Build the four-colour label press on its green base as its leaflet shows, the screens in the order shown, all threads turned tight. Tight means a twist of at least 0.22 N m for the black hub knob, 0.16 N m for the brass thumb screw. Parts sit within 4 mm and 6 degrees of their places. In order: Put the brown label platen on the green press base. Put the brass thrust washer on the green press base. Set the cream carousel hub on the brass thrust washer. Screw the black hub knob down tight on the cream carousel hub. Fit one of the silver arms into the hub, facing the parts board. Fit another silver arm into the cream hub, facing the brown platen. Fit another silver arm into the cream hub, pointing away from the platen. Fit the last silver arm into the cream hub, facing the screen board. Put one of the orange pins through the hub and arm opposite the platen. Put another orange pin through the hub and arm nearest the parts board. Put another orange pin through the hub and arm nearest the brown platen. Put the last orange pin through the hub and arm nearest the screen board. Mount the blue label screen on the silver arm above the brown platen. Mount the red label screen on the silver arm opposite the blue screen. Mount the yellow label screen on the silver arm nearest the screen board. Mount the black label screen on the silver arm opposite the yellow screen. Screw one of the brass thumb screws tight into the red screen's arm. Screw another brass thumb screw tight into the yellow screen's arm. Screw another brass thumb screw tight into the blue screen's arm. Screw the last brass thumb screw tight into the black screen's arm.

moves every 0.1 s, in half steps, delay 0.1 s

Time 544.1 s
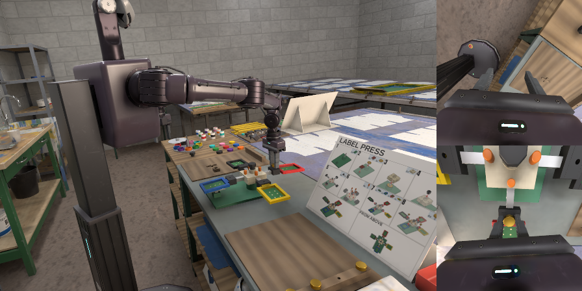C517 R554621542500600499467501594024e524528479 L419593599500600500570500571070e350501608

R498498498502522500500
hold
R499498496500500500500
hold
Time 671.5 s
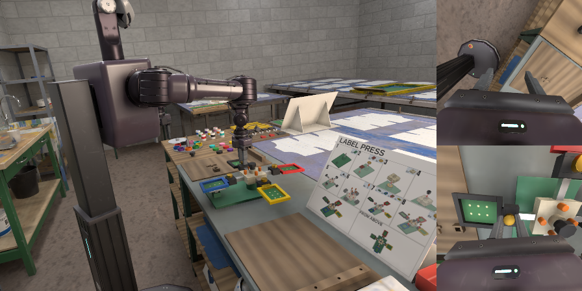C517 R520620560500600499534499406024e519527491 L419593599500600500570500571070e350501608

R501500496502616500500e500500502
R501500496502616500500e498508502
R501500496500618500500e497500506
R501500496500618500500
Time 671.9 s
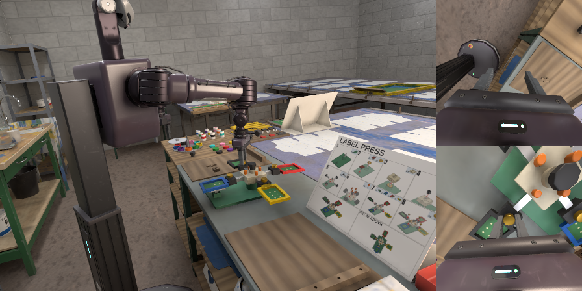C517 R520620560500600500448500415024e519528490 L419593599500600500570500571070e350501608

R501500494500616500500e497502504
R499498494500616500500
R501498494500616500500e497500506
R501500494500616500500e497498508
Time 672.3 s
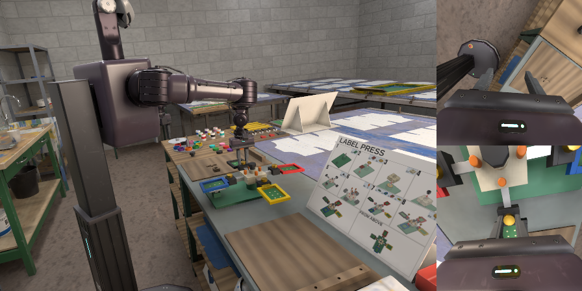C517 R520620560500600500400500499024e519528490 L419593599500600500570500571070e350501608

R501498494500616500500e497502508
R499500494500618500500e497500508
R499500494500610500510
R499500496500566502508e497502506
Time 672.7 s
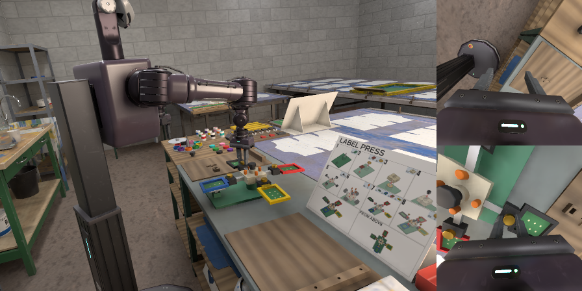C517 R520620560501600500428500569024e519528490 L419593599500600500570500571070e350501608

R501500496500522502500
hold
hold
hold
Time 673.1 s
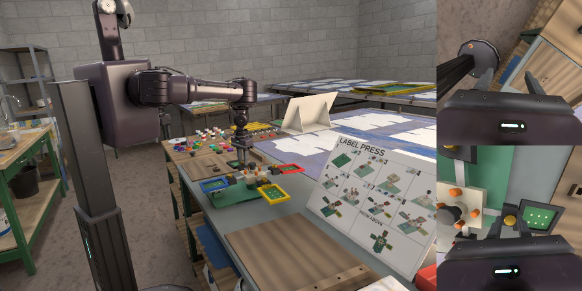C517 R520621560500600500443500582032e519528490 L419593599500600500570500571070e350502608

hold
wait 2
R498498498500452500500
R499498496500402500500
R499498496500388500500
